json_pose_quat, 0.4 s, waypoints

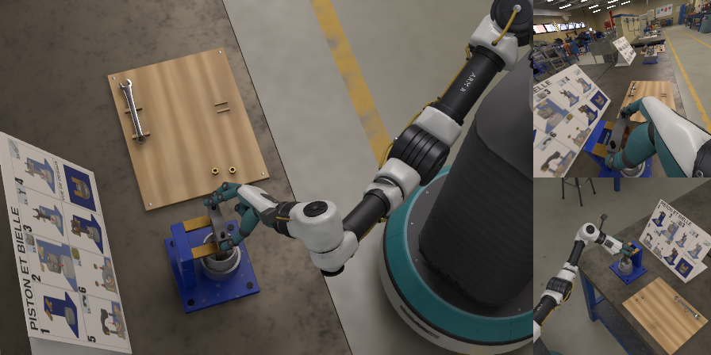R 712 -346 210, 63 -36 -68, -49 -87 0, 80, tips 15 1 125, 23 95 127, 6 97 125, -10 43 56, -21 41 51. Base. Camera 1172 133 1751, -34 -28 -90, -67 74 3
{"arm": {"position": [0.712, -0.346, 0.210], "rotation": [0.103, 0.887, -0.234, 0.384], "gripper": 0.080, "thumb": [0.015, 0.001, 0.125], "index": [0.023, 0.095, 0.127], "middle": [0.006, 0.097, 0.125], "ring": [-0.010, 0.043, 0.056], "little": [-0.021, 0.041, 0.051]}, "base": [0.000, 0.000, 0.000]}

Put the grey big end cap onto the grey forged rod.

{"arm": {"position": [0.701, -0.339, 0.220], "rotation": [0.103, 0.887, -0.233, 0.384], "gripper": 0.085, "thumb": [0.015, -0.003, 0.125], "index": [0.024, 0.097, 0.125], "ring": [-0.010, 0.041, 0.062], "little": [-0.022, 0.039, 0.056]}}
